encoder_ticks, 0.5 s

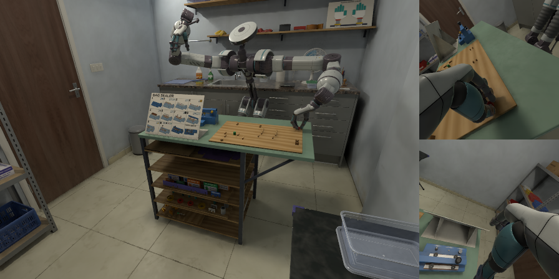R joints 128 48 -52 109 -102 112 -127, 650 -220 1369, -1 0 -100, 100 0 -1, 119, tips 21 -14 152, 30 130 154, 6 130 155. L joints 105 102 -97 99 129 -67 -93, 433 633 856, 0 1 -100, -27 96 1, 5, tips 21 -47 153, 34 -72 155, 9 -72 154. Torso joints 421. Base. Camera 1874 995 1395, -71 -57 -41, -61 79 -4
3507,2598,1460,3293,891,3318,602,119,21,-14,152,30,130,154,6,130,155,3239,3208,950,3170,3514,1289,991,5,21,-47,153,34,-72,155,9,-72,154,421,0,0,2048

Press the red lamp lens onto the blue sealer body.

3502,2599,1458,3295,890,3315,603,119,21,-14,152,30,130,154,6,130,155,3282,3192,975,3276,3456,1321,1167,0,22,-56,150,33,-67,153,9,-67,152,424,0,0,2048
